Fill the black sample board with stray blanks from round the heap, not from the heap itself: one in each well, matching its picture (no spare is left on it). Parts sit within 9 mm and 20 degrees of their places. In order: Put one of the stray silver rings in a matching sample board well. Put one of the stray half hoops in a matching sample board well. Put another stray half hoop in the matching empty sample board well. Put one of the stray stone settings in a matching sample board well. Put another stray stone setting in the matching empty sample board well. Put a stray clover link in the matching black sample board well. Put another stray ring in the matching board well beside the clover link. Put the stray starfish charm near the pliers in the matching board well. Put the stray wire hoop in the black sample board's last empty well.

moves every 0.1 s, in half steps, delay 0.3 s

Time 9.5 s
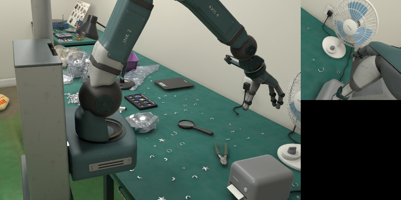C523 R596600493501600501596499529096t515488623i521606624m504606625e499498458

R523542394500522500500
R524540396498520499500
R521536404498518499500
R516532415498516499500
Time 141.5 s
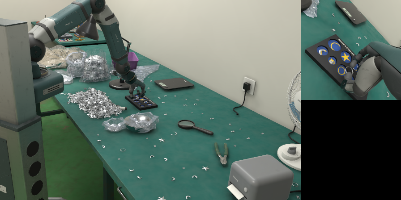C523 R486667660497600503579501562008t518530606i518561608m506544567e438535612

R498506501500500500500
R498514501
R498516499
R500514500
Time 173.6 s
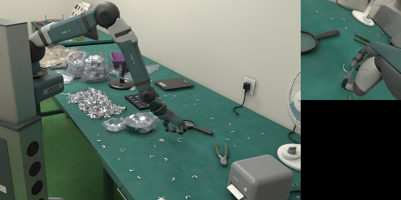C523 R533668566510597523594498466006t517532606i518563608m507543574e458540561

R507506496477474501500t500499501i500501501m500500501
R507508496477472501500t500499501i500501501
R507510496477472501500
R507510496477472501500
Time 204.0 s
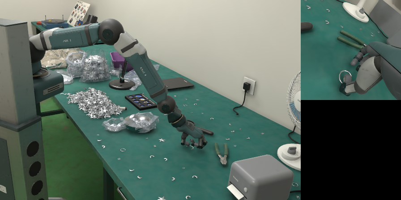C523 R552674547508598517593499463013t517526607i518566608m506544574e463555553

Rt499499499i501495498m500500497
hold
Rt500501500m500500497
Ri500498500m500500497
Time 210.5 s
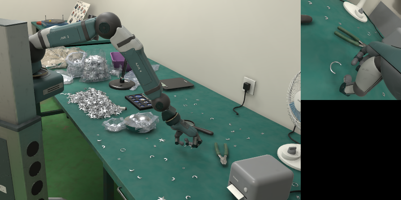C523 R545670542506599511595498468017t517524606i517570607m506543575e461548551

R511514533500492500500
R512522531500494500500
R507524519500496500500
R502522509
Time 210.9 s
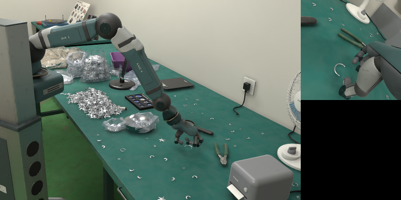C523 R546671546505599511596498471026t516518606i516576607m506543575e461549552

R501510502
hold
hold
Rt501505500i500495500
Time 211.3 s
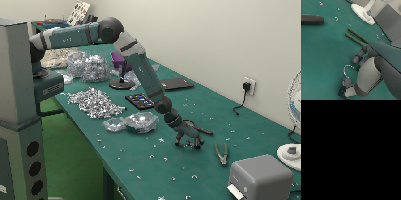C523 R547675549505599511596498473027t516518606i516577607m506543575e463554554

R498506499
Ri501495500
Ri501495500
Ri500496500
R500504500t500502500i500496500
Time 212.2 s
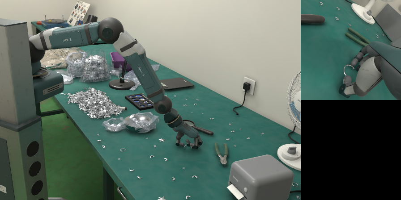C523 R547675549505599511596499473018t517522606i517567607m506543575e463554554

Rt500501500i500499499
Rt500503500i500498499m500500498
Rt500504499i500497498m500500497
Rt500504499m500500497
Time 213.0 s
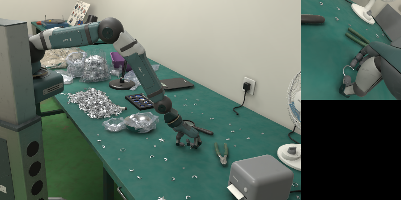C523 R547675549505599511596498473017t517522606i517564608m506543572e463554554

R500502500t500501499i501495498m500500497
hold
R500500500m500501498
R500496500m500501499
R500488500m500501500
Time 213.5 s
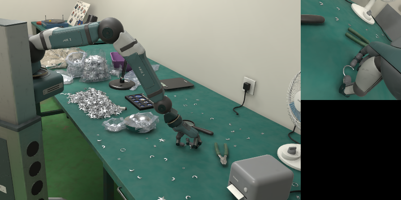C523 R547675549505599511596498473017t517522606i518565608m506543567e463554554

R499480502t499501499i500496498
R497468510500498500500m500500501
R493458525500496500500
R481454551500492500500
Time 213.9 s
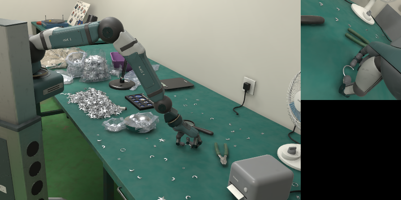C523 R547674549505599511596498473017t517522606i518565608m506544566e463553554

R474452574500488500500
R469454589500484500500
R470456595499484502500
R469460597501484502500
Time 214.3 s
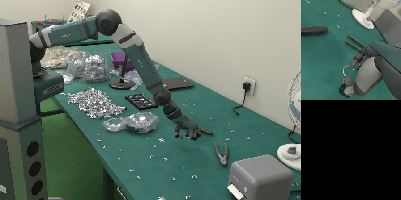C523 R545666555505599511597498476017t517522606i517564608m506544567e460545557

R468464599501482502500
R466470600500482500500
R465478602500482500500t499501500
R465490604501480502500
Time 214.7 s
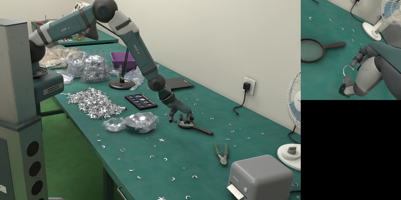C523 R539657574503599512599499488017t517522606i517564608m506544567e455535566

R466496607499480502500
R466500607500480500500
R464500606502480501500
R464500606502480501500
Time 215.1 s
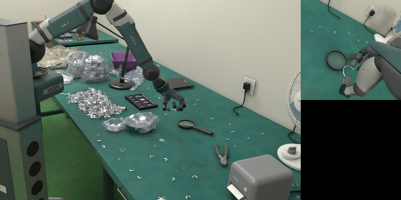C523 R531652594501599512600499501017t516522607i518564608m506544567e451529575

R464500606501480502500
R464500606499480502500
R464500606500480500500
R464500606502480501500
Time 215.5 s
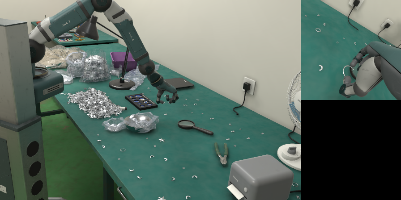C523 R524652616499599512599499516017t516522607i518564608m506544567e448529585

R464500606502480501500
R462500606500480500500
R462500606500482500500
R460502605501482502500
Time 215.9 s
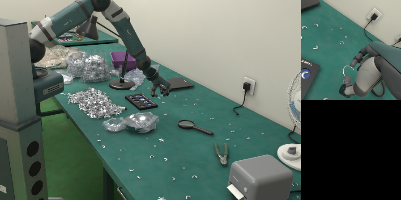C523 R518652635497599511596500529017t516522607i518564608m506544567e445530595

R457508602500482500500
R448520591500482500500
R439538578500484500500
R433550564502486501500
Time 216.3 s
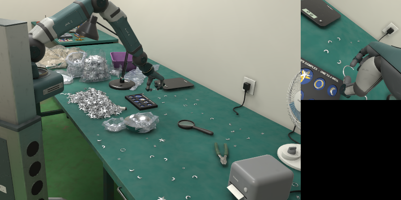C523 R510652656495599511591500542017t516522607i518564608m506544567e441533605

R431558548502486501500
R440552532500490500500
R458538523500492500500
R478520512
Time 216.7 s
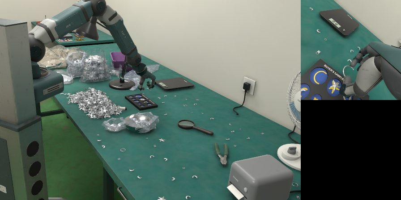C523 R499658674493599510585501553017t516522607i518564608m506544567e438539615

hold
R498500501
hold
hold
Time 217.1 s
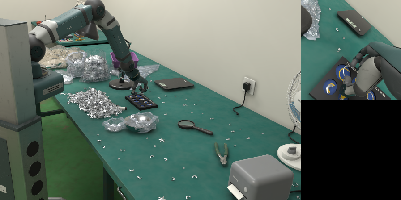C523 R488668681492599509581501559017t516522607i518564608m506544567e436544620

R499506502497496497500
R498514501495490494500
R497518503493488494500
R498514501493488494500
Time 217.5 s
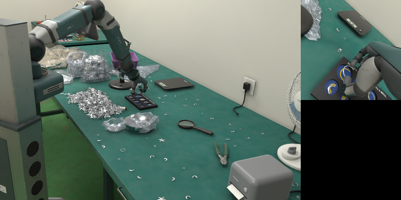C523 R488668681492599509580501559017t516522607i518564608m506544567e436544620

R499508502
Ri500498500
Ri500499500
Rt500499500i500501500
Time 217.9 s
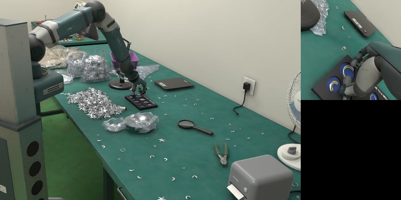C523 R488671681495600505576500565017t516522607i518564608m506544567e436546621

Rt500496500i500503499
Rt499496500i500504499
Rt500499500i499507500m500500503
Rt501503500i499505500m500499505
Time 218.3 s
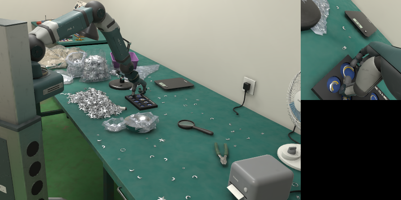C523 R488671681496600505575500566018t516521607i517565608m506544567e436546621

Rm500500505
Rm500500504
hold
Rm500500502
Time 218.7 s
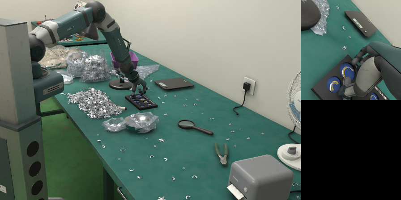C523 R488671681496600505575500566022t516520607i517572608m506543570e436546621

hold
R500494500
R499486496
R496474484
R495460469
R491446445499502498500
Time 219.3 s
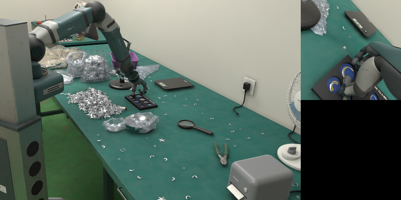C523 R488671681496600505575500566021t517522607i517572608m506544574e436546621

R487438425499504498500t499496500i499506500
R482442413499506498500t499492502i499508502
R482452405497506497500
R483468397496508499500
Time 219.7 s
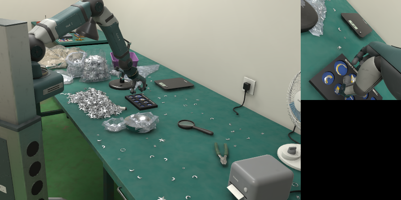C523 R487665677496600504575500566021t517522607i517572608m506544574e435537617

R482482392496510499500
R482494392496512499500
R483496397497512497500
R487490419497508497500
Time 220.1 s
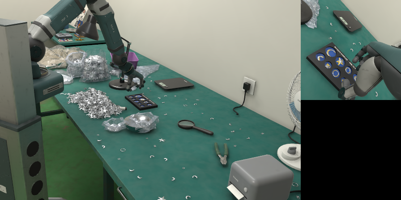C523 R483653658499600504578498563032t516515608i516579610m506544574e432523606

R492484443496506499500
R498490472
R501496490
R502500499500500500500
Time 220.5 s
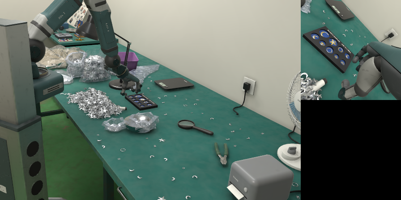C523 R479651635501600502583498556033t516514609i516580610m506544574e431517597

R501500498
hold
hold
hold
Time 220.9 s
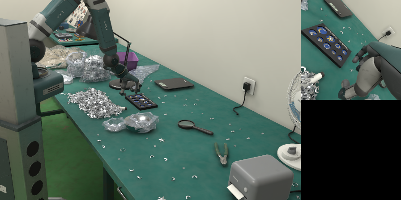C523 R479650631501600501584498555033t516514609i516580610m506544574e430515595

hold
hold
hold
hold
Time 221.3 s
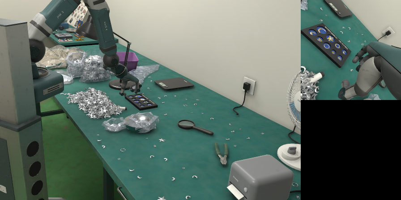C523 R479650631502600501584498554033t516514609i516580610m506544574e430515595

hold
hold
hold
hold
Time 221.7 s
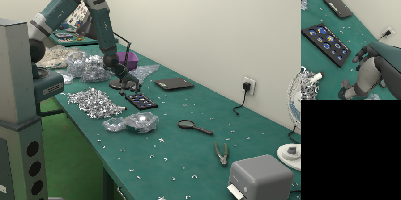C523 R479650631501600501584498554033t516514609i516580610m506544574e430515595

done
